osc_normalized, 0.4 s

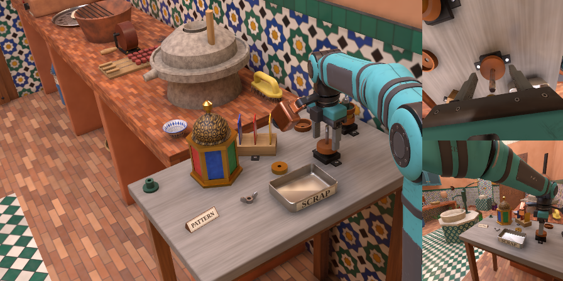R 587 -365 64, 0 0 -100, -98 20 0, 70. Camera -129 570 843, 67 -50 -54, -65 -75 -11

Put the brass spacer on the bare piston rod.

[0.226, 0.477, -0.007, -0.001, 0.001, 0.736, -0.12]
